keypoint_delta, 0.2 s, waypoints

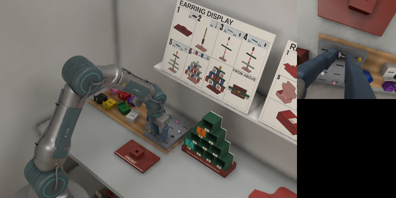R 37 1235 1314, 5 98 17, -73 -8 68, 27. Base. Camera 1277, 0 62 78, 100 0 0

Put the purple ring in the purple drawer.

R500500500496500504503501497 B500500500
